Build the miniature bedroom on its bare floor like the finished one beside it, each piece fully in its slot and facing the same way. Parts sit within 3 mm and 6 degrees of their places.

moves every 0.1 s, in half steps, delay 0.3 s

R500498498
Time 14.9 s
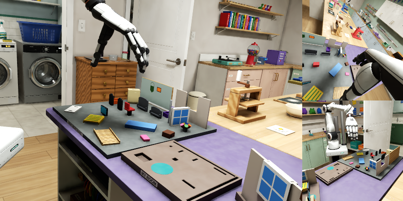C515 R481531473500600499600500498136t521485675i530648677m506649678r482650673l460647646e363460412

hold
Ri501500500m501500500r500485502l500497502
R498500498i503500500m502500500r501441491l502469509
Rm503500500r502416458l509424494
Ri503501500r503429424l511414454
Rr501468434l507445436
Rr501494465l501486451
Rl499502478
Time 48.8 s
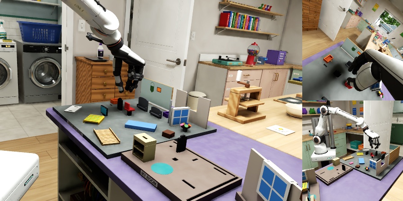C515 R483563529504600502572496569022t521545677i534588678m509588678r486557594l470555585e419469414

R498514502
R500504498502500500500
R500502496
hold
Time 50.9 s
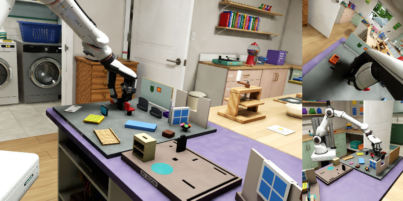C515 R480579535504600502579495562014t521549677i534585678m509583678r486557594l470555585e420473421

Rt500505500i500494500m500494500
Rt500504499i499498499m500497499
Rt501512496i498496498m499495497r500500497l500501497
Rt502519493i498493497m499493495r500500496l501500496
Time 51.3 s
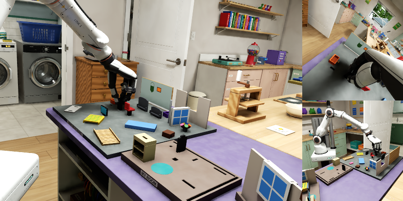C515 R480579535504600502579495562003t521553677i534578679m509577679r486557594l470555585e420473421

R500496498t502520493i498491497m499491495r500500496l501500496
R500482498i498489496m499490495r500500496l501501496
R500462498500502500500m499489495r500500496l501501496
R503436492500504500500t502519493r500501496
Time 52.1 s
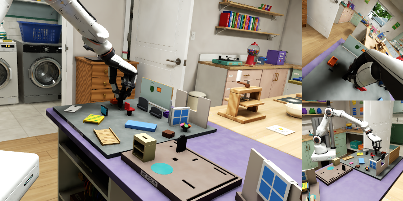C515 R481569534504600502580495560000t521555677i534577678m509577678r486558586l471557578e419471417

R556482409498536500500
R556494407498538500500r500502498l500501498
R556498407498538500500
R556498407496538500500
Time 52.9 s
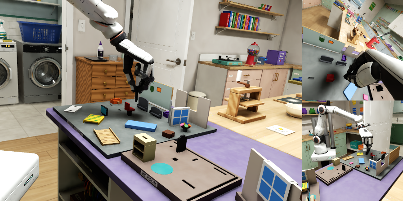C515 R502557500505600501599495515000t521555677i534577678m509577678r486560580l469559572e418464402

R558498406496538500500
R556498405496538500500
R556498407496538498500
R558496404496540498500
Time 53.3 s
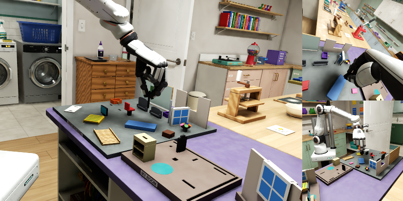C515 R514556480504600500599496487000t521555677i534577678m509577678r486560580l469559572e419464399

R558498406498540500500
R558498406498538500500
R558498404496538500500
R556498407496538498500
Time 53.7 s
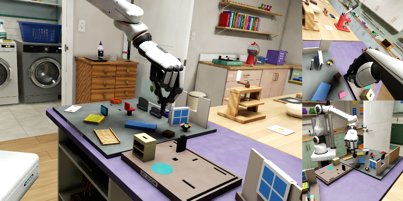C515 R526555460504600498591496460000t521555677i534577678m509577678r486560580l469559572e423464397

R556504407498538498500
R551518415498534498500
R542536428498530500500
R527552449498520500500
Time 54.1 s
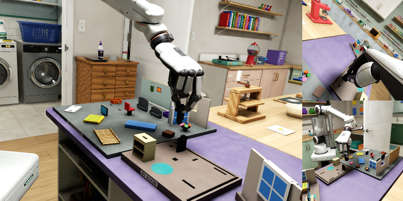C515 R538555440503600497577496436000t521555677i534577678m509577678r486560580l469559572e430466397

R517560468498512498500
R508554483498508498500
R503538492
R498522496
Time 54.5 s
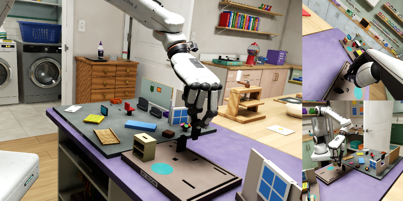C515 R546564426502600497563496423000t521555677i534577678m509577678r486560580l469559572e438469399

R498512496
R498504498
hold
hold
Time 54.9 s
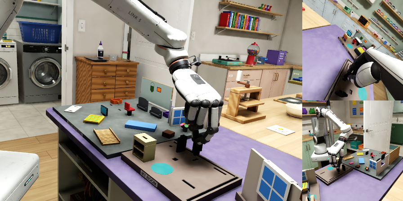C515 R547572425502600496561495421000t521555677i534577678m509577678r486560580l469559572e440471400

hold
R498500498500498500500
R496502500500496500500
R496504500500496500500
R496504500500496500500
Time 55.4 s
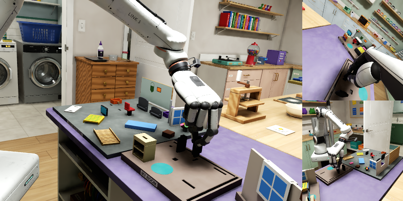C515 R547572425503600496562495422000t521555677i534577678m509577678r486560580l469559572e440471400

R496504498
R498502498
R498500498
R498502498
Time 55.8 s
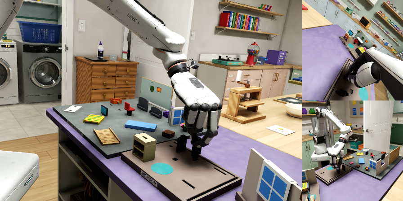C515 R547574425502600496564495423000t521555677i534577678m509577678r486560580l469559572e439470400

R498504498
R498508498
R498512498
R498512498
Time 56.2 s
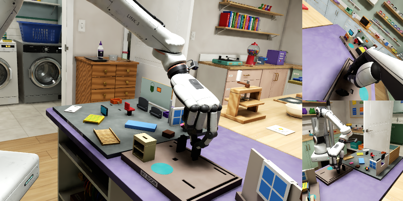C515 R547575425502600496564495423000t521555677i534577678m509577678r486560580l469559572e440471400

R498508498
hold
hold
Rt501510497i499495498m500495498
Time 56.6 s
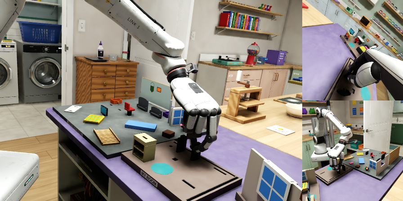C515 R547577425503600496564495423000t521555677i534577678m509577678r486560580l469559572e440471400

Rt500500501i500499500m500499500
Rt500499500i500501500m500501500
Rt500499500i500502500m500502500
Rt500499499i500503500m500503500
Rt500498499i500503500m500503500
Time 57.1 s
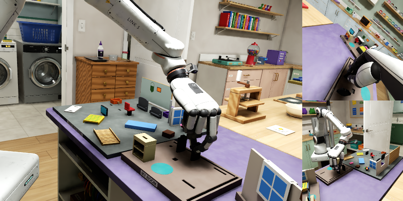C515 R547577425503600496564495423003t521553677i534578678m509577679r486560580l469559572e440471400

Rt500493500i500507500m500508500r500500504l501498504
Rt500495500r500498505l500498504
Rr500496507l501498508
Rr500498508l501498506
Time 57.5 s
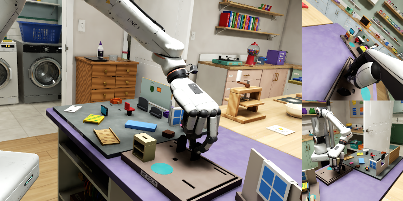C515 R547578425503600496564495423008t521551676i534581678m509580679r486560580l469559572e441471400

Rm500500499l500500505
Rr500501505l500500502
R498486498r500500503l500500503
R498468498r500500503
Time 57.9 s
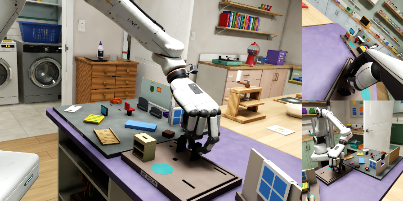C515 R547578425503600496564495423018t521547677i534586678m509587679r486557589l470556581e441471400

R498448502500498500500t500498500i500502500m500502500
R495434510500496500500l501500501
R487440533500488500500
R475464566500476500500
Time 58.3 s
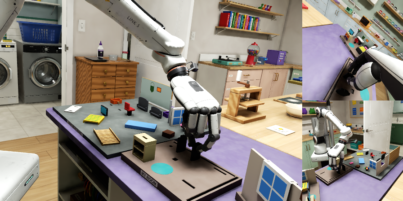C515 R547573425503600496564495423018t521547677i534586678m509586678r486557594l469556584e439470399

R467486589500466500500
R464494595500464500500
R462496595502462500500
R462498595502462500500
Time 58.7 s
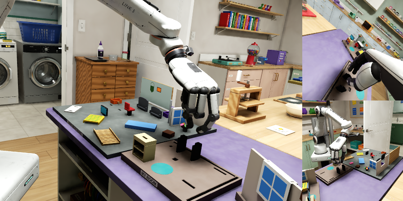C515 R543563436503600496573495432022t521545677i534588678m509588678r486557594l470556585e433468400

R464498593502464500500
R464496597502464500500
R464498597502462500500
R464498595504462500500
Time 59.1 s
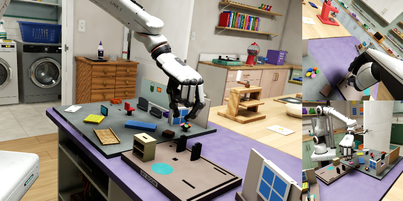C515 R536563456504600496589494455022t521545677i534588678m509588678r486557594l470556585e429467403

R464498595504464500500
R464496595502464500500
R464498597502462500500
R464498595504462500500
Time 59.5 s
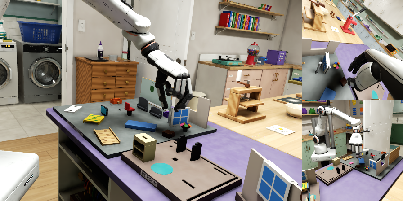C515 R529562478505600497598495481022t521545677i534588678m509588678r486557594l470556585e428468406

R464498593504464500500
R464496595504464500500
R464496597502462500500
R466498597502462500500
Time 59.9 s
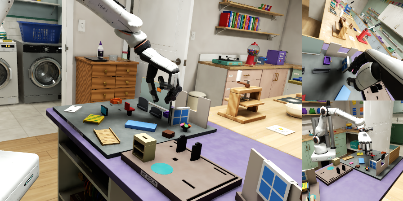C515 R521562499505600498599495509022t521545677i534588678m509588678r486557594l470556585e427470412

R466498595504464500500
R466496593504464500500
R466500591504464500500
R469508583504468500500
